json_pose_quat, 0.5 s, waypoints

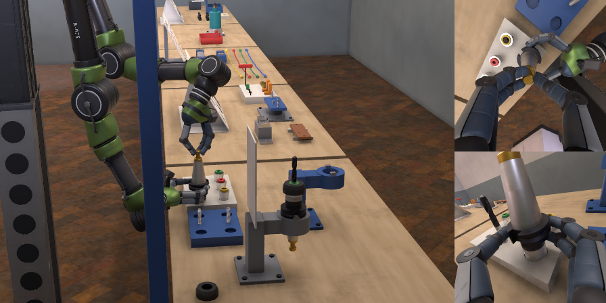R 386 -105 874, 87 49 -4, 48 -86 -14, 51, tips 0 -38 145, 12 34 146, -12 26 145. L 388 -105 990, 0 1 -100, -89 -46 0, 8, tips 0 13 144, 12 -11 146, -12 -14 146. Base. Camera 152 -1965 1640, 16 93 -33, 98 -18 -1
{"right": {"position": [0.386, -0.105, 0.874], "rotation": [0.223, -0.707, -0.135, -0.658], "gripper": 0.051, "thumb": [0.000, -0.038, 0.145], "index": [0.012, 0.034, 0.146], "middle": [-0.012, 0.026, 0.145]}, "left": {"position": [0.388, -0.105, 0.990], "rotation": [0.003, -0.853, 0.521, 0.001], "gripper": 0.008, "thumb": [0.000, 0.013, 0.144], "index": [0.012, -0.011, 0.146], "middle": [-0.012, -0.014, 0.146]}, "base": [0.000, 0.000, 0.000]}

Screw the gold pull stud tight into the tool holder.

{"right": {"position": [0.387, -0.105, 0.874], "rotation": [0.225, -0.707, -0.133, -0.657], "gripper": 0.036, "thumb": [0.000, -0.006, 0.137], "index": [0.012, 0.006, 0.137], "middle": [-0.012, 0.002, 0.137]}, "left": {"position": [0.391, -0.106, 0.989], "rotation": [0.001, -0.965, 0.264, -0.001], "gripper": 0.013, "thumb": [0.000, 0.014, 0.144], "index": [0.012, -0.013, 0.146], "middle": [-0.012, -0.017, 0.146]}}
